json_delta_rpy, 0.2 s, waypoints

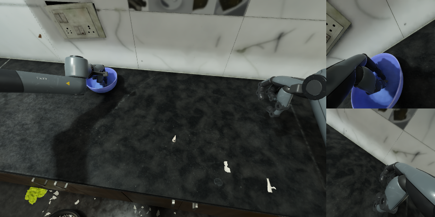R 558 -398 191, -5 15 -99, 99 10 -4, 17, tips 17 23 107, 26 70 109, 6 44 75, -13 40 67. L 743 233 31, 6 1 -100, -98 -18 -6, 0, tips 17 -38 123, 24 -54 125, 6 -44 70, -13 -41 62. Camera 211 -139 584, 60 9 -80, 14 -99 -1

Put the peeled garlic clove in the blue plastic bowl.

{"right": {"position": {"x": -0.1, "y": -0.4, "z": -0.1}, "rotation": {"roll": 0.1, "pitch": 0.0, "yaw": -0.1}, "thumb": {"thumb_x": -0.6, "thumb_y": -0.7, "thumb_z": 0.0}, "index": {"index_x": 0.4, "index_y": 1.6, "index_z": 0.0}, "middle": {"middle_x": 0.0, "middle_y": 0.0, "middle_z": -0.9}, "ring": {"ring_x": 0.0, "ring_y": 0.0, "ring_z": -0.9}}, "left": {"position": {"x": 0.2, "y": -0.2, "z": -4.2}, "rotation": {"roll": -0.2, "pitch": 0.0, "yaw": -0.5}, "grip": 0.01, "thumb": {"thumb_x": 1.2, "thumb_y": -3.3, "thumb_z": -1.0}, "index": {"index_x": 0.1, "index_y": 4.1, "index_z": -1.9}, "middle": {"middle_x": 0.0, "middle_y": 0.0, "middle_z": -0.1}, "ring": {"ring_x": 0.1, "ring_y": 0.0, "ring_z": -0.1}}}
